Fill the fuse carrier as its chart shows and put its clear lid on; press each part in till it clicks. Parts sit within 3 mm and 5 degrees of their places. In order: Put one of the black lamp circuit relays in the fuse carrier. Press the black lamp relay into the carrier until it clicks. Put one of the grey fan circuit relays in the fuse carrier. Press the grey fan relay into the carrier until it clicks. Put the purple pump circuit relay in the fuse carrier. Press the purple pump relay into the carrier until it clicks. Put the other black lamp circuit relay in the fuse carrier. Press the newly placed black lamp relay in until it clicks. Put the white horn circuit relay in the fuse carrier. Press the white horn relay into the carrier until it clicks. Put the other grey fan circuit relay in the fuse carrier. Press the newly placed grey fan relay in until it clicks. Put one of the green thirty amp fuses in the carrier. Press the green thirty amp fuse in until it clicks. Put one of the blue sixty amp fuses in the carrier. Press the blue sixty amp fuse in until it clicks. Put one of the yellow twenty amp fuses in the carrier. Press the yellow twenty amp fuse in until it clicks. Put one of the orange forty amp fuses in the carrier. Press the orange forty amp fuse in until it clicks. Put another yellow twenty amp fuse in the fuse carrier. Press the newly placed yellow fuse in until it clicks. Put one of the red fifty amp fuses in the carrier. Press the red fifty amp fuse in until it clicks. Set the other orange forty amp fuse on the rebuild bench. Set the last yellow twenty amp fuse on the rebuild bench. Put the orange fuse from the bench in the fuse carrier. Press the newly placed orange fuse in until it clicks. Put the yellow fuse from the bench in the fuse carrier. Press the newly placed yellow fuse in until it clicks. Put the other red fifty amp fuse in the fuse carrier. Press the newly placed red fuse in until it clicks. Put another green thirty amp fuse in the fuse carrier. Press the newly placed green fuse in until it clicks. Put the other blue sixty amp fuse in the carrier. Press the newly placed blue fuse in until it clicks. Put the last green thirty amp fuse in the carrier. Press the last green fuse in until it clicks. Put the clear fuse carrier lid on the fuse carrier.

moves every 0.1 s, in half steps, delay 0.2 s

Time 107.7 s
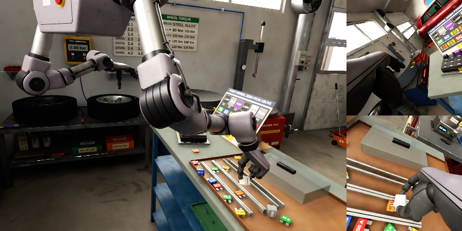C517 R573604418477597503597522508012t514528624i522564625m505545563r488543556l472540551e501527362 L438548558523588542437546438096t515512623i526395624m505394625r484394622l460398603e369537457

R507482449434534491500
R505478449434534491500t506526490
R501476451434534491500
R498474456436532493500
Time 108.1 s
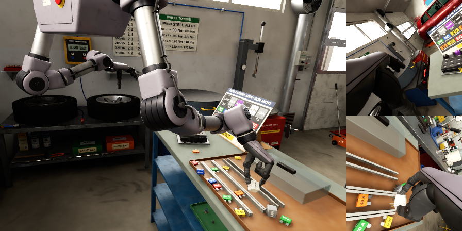C517 R575601406480591464596512476012t514528624i522564625m505545563r488543556l472540551e500536378 L438548558523588542437546438096t515512623i526395624m505394625r484394622l460398603e369537457

R496474460440528493500
R497476464449522493500
R496484474463516497500
Rt505522493i498477491l500501499
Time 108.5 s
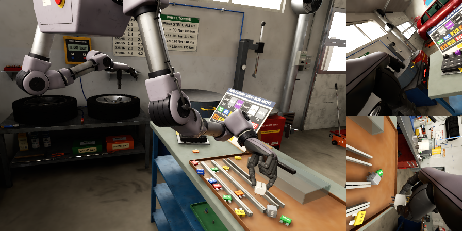C517 R575595395473570434588491454011t514529624i522564625m505545563r488543556l472540551e503539393 L438548558523588542437546438096t515512623i526395624m505394625r484394622l460398603e369537457

R499498496t505514496i499485495m500500499r500500499
Rt505510497i499488496
hold
Rt503512497 B502502502
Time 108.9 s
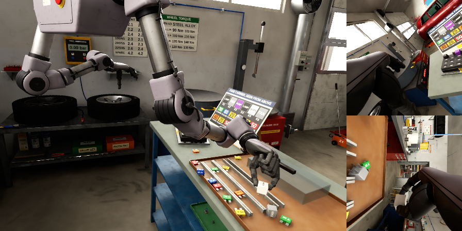C517 R575592392469559425585482450012t515528624i522564625m505545563r488543556l472540550e506539398 L438548558523588542437546438096t515512623i526395624m505394625r484394622l460398603e369537457

Rt501512497i499489496 B507507508
B515515517
B523523527
B530531536
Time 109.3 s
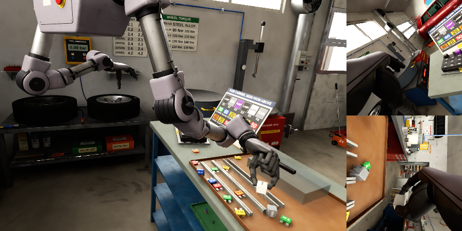C517 R575592394470559425585482451013t517527624i522564625m505545562r488543555l472541550e506539399 L437548558523588542438546437096t515512623i526395624m505394625r484394622l460398603e369537458

B535538544
B540543550
B544548555
B547550558
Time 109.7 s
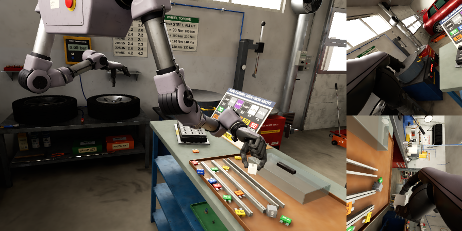C517 R576592424477559423590482459013t516527624i522564625m505545562r488543555l472541550e506539423 L423548575519588544444547432096t515512623i526395624m505394625r484394622l460398603e364537468

B549553561
B548552560
B547551558
Rt502515496i499486496r500500501 B546550557
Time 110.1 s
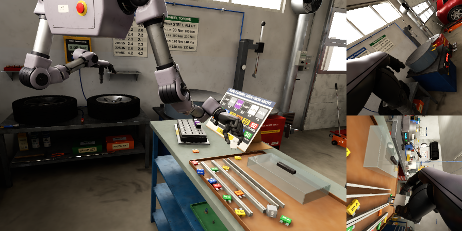C517 R570592476490559420595482475013t516527624i522564625m505545562r488543555l472541550e502539463 L394548599512588547456547423096t515512623i526395624m505394625r484394622l460398603e354537484

Rt502512497i499489497 B542546553
B537540547
Rt502513497i499487496 B532533539
Rt502516496i499485495 B526526531
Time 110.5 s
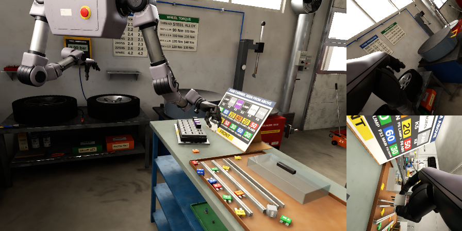C517 R556592525503559419598482490013t516527624i522564625m505545562r488543556l472541550e491539501 L363548619504588548469547417096t515512623i526395624m505394625r484394622l460398603e342537498

Rt502512497i499489496 B518519522
B510510512
Rt502513497i499487496
Rt502512498i499489497
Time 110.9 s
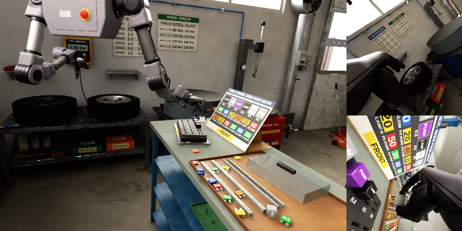C517 R545592552510559420598482500013t515528624i522565625m505545562r488543556l472541550e482539522 L343548627499588548477547415096t515512623i526395624m505394625r484394622l460398603e334537506

Rt502512497
hold
Ri499488496
hold
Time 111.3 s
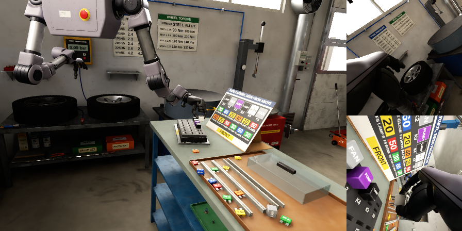C517 R544592553511559420598482500013t515528624i522565625m505545562r488543556l472541550e482539524 L343548627499588548477546414096t515512623i526395624m505394625r484394622l460398603e334537506

hold
R498512502
R496526503500502498500
R496534503
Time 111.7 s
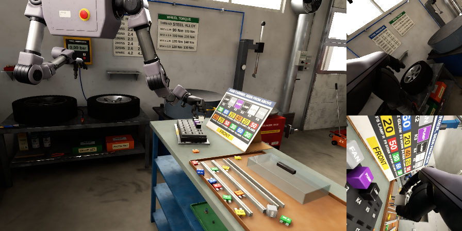C517 R544592553511559420598482500013t515528624i522565625m505545562r488543556l472541550e482539524 L342548628499588548477546414096t515512623i526395624m505394625r484394622l460398603e334537506

R496536501
R498532500
R500526500
R500514500
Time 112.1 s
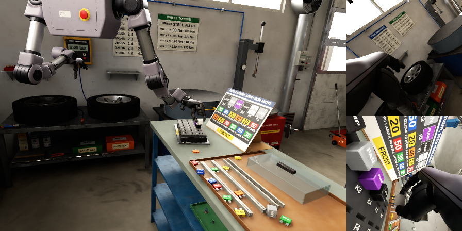C517 R544598554511559420598481499013t515528624i522565625m505545562r488543556l472541550e480539528 L342548628499588548477546414096t515512623i526395624m505394625r484394622l460398603e334537506

R500504500
hold
hold
hold
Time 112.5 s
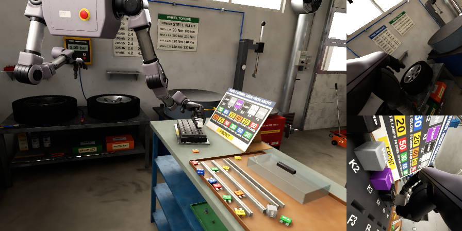C517 R544602554511559420598481499013t515528624i522565625m505545562r488543556l472541550e480538530 L342548628499588548477546414096t515512623i526395624m505394625r484394622l460398603e334537506

hold
R502500500
R504500499
hold
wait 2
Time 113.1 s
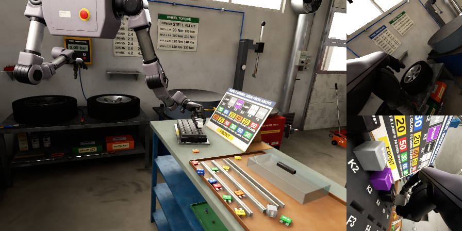C517 R544602554511559420598481499013t515528624i522565625m505545562r488543556l472541550e480538530 L342548628499588548477546414096t515512623i526395624m505394625r484394622l460398603e334537506

R498506500t502514496i499487496
R498512500i499486496
R498514500
R498510500
R500508500
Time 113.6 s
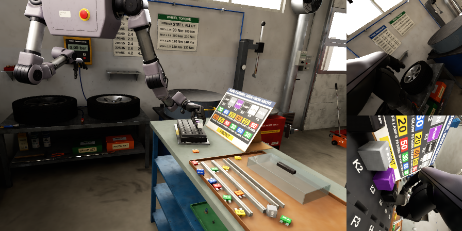C517 R544603554511559420598481499012t515528624i522565625m505545562r488543556l472541550e480538531 L342548628499588548477546414096t515512623i526395624m505394625r484394622l460398603e334537506

R500508502
R500506500
R498506500
hold
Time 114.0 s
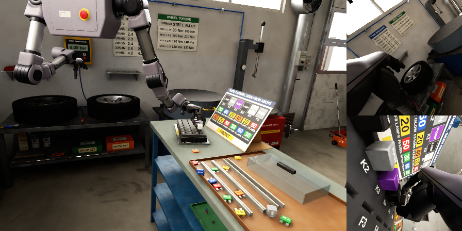C517 R544605554511559420598481499012t515528624i522565625m505545562r488543556l472541550e479538532 L342548628499588548477546414096t515512623i526395624m505394625r484394622l460398603e334537506

Rt503515496i499484495
Rt504519494i499481493m500500501
Rt504522493i498478491
Rt503518495i498482494
Rt501506499i499494499m500500499
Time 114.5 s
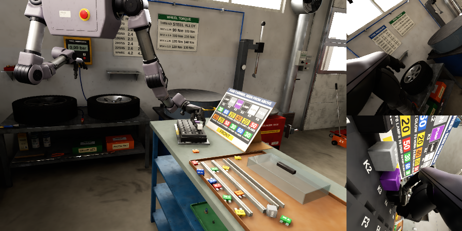C517 R544605554511559420598481499012t514528624i522565625m505545562r488543556l472541550e479538533 L342548628499588548477546414096t515512623i526395624m505394625r484394622l460398603e334537506

Rt500499500i500501500m500500499
hold
Rt500499500i500501500
Rt500499500
Rt500496500i500502500
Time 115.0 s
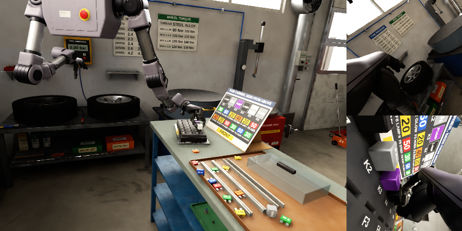C517 R544605554511559420598481499014t514527624i522567626m505545562r488543556l472541550e479538533 L342548628499588548477546414096t515512623i526395624m505394625r484394622l460398603e334537506

Ri500503500
hold
Rt501499500m500499504r500498504l500498503
R500498500t501499501m500499506r500499505l500499504
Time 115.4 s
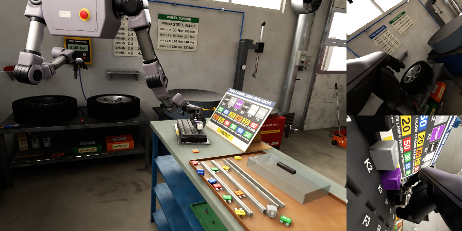C517 R543606554511559420598481499019t514524624i522570626m505545562r488543556l472541550e479538533 L342548628499588548477546414096t515512623i526395624m505394625r484394622l460398603e334537506

R500484500m500501507r500499505l500499504
R500472500m500500506r500499505l500499505
R502468500m500500506r500499505l500499504
R498474498r500499504l500499504
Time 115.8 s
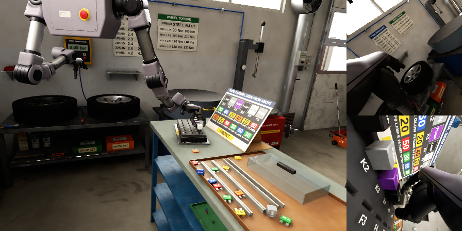C517 R543603554511559420598481499021t515522625i523571626m505544569r488542561l473539554e479538532 L342548628499588548477546414096t515512623i526395624m505394625r484394622l460398603e334537506

R485484492
R472494486m500500501
R469502484
R478504489
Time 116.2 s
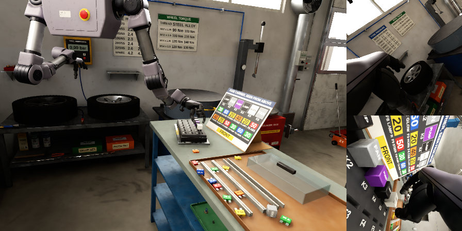C517 R542599553511559420598481499020t515522625i523571626m505544573r489540566l473538559e479539527 L342548628499588548477546414096t515512623i526395624m505394625r484394622l460398603e334537506

R489508496
R496512499
R498516500
R496518501
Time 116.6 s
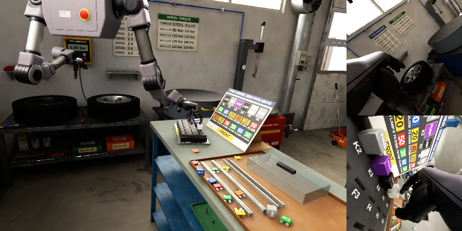C517 R538600551511559420598481499020t515522625i523571626m505544574r489540566l473538559e477540524 L342548628499588548477546414096t515512623i526395624m505394625r484394622l460398603e334537506

R494520499
R494520499i500499499
R492522497
R489524496
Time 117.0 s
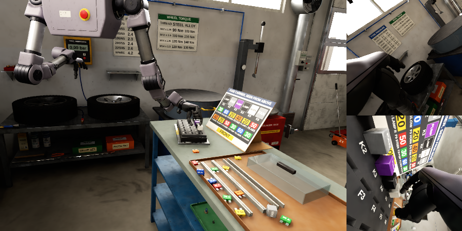C517 R538602551512558419598479499021t515522625i523572626m505544574r489540566l473538559e476540525 L343548628499588548477546414096t515512623i526395624m505394625r484394622l460398603e334537506

R490522499i500497500
R490522503i499496500
Ri499495500
R490520501i499494500
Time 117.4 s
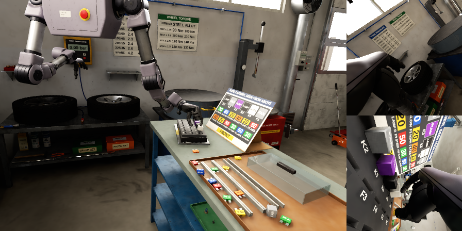C517 R538602551513557419597477499022t515522625i523574625m505544574r489540566l473538559e476540526 L343548627499588548477546414096t515512623i526395624m505394625r484394622l460398603e334537506

R490520499
Ri499494500
Ri499493500
Ri499493499
R490518499i499493499
R494508499i499492499
R498496500i499492499
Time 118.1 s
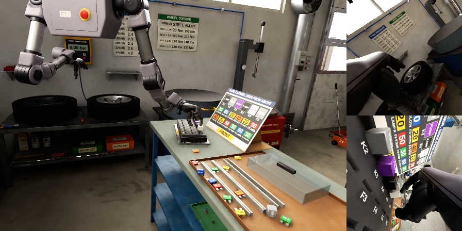C517 R538602551513557419597477499022t515522625i523573626m505544574r489540566l473538559e476540527 L343548628499588548477546414096t515512623i526395624m505394625r484394622l460398603e334537506

R495494505
R491496507i499493498
R491502507i500500499
R494508503i500502500
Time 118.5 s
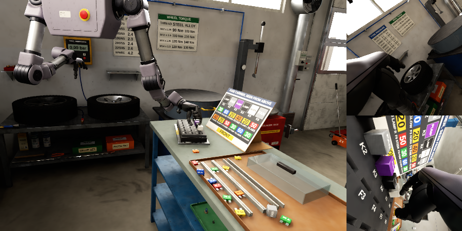C517 R537602551511559420598480499018t515522625i522566625m505544574r489540566l473538559e476540525 L342548628499588548477546414096t515512623i526395624m505394625r484394622l460398603e334537506

R496514501i500503501
R494518501i500504501
R493522497t500499500i500507502
R495520495i501509502
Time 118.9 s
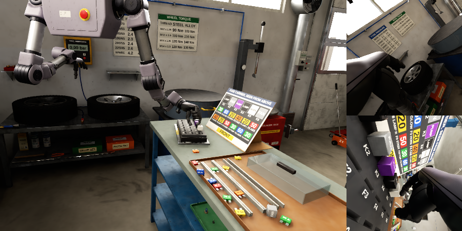C517 R536602552511558420598480499017t515522625i522563624m505544574r489540566l473538559e475540526 L343548628499588548477546414096t515512623i526395624m505394625r484394622l460398603e334537506

R496520499i501510502
R494520503i501511502
Ri501512502
R496518499i501513503
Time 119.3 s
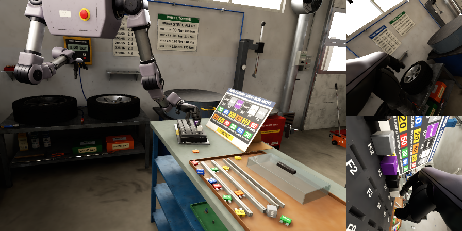C517 R536603552512558419598479499018t515522625i522565624m505544574r489540566l473538559e475540527 L343548627499588548477546414096t515512623i526395624m505394625r484394622l460398603e334537506

Ri501514503
Ri501515503
Ri501515503
Ri501516502
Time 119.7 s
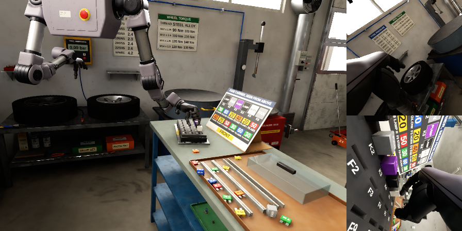C517 R536603552512558419598479499019t515522625i522566625m505544574r489540566l473538559e474540528 L343548628499588548477546414096t515512623i526395624m505394625r484394622l460398603e334537506

R500516498i502517502
R504502499i502518502
R510484499i502518502
R512462498i501515501
R507446503501500504500i499494500
R496454525509498509500i499488499
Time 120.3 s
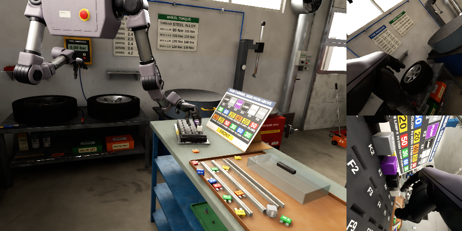C517 R536602552511559420598480499027t515522625i524582627m505544574r489540566l473538559e475540526 L342548628499588548477546414096t515512623i526395624m505394625r484394622l460398603e334538506

R491466548518498516500i499488499
R489476560525498519500
R491480560525498519500
R494486539516498512500
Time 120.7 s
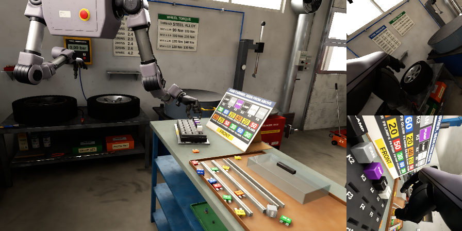C517 R536593557508564424599486499023t515521625i523573626m505544574r489540566l473538559e477540522 L342548628499588548477546414096t515512623i526395624m505394625r484394622l460398603e334537506

hold
hold
hold
hold
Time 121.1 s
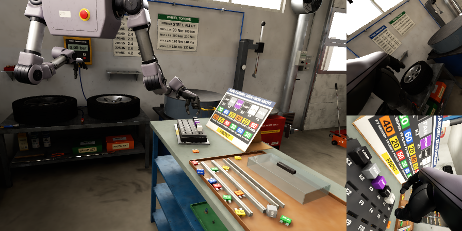C517 R534590565503573432600495499022t515521625i523572626m505544574r489540566l473538559e478540524 L342548628499588548477546414096t515512623i526395624m505394625r484394622l460398603e334537506

hold
R500502500
hold
R498502500
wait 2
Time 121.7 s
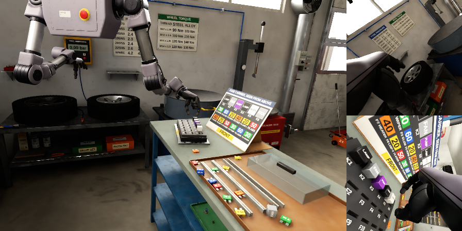C517 R534591565503573432600495499022t515521625i523572626m505544574r489540566l473538559e478540524 L342548628499588548477546414096t515512623i526395624m505394625r484394622l460398603e334537506

hold
B499498498
B498495491
B496489482
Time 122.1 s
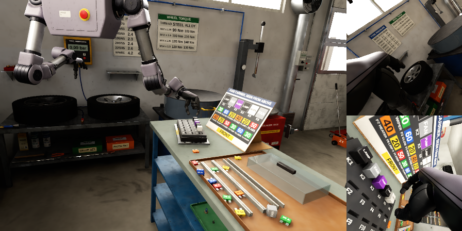C517 R534591565503573432600495499022t515521625i523572626m505544574r489540566l473538559e478540524 L342548628499588548477546414096t515512623i526395624m505394625r484394622l460398603e334537506

B494483471
B492477462
B490472452
B487467444
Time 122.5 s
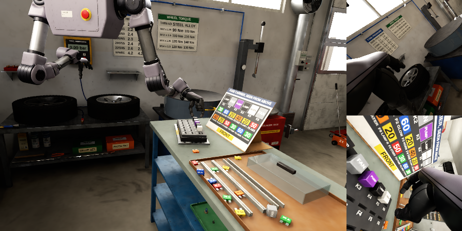C517 R541591555499573432600495493022t515521625i523572626m505544574r489540566l473538559e482540519 L354548628502588548472546416096t515512623i526395624m505394625r484394622l460398603e337537507

B485462437
R502500498 B483458430
B482456425
B481454420
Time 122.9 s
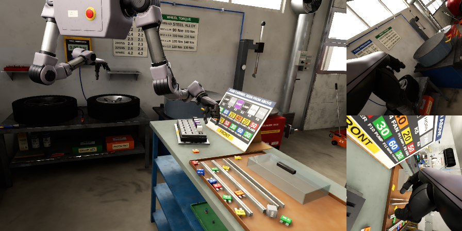C517 R558591523488573433597495477022t515521625i523572626m505544574r489540566l473538559e493540499 L385548626509588547459546421096t515512623i526395624m505394625r484394622l460398603e348537510

B480452417
B479449414
R500500498500500500500 B479449413
B479449412
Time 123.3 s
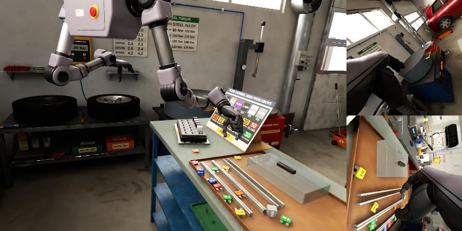C517 R573591476473573437590495456022t515521625i523572626m505544574r489540566l473538559e504540467 L428548615520588544442546433096t515512623i526395624m505394625r484394622l460398603e365537510

B479450414
B481453419
B482455422
R500500500 B483458428
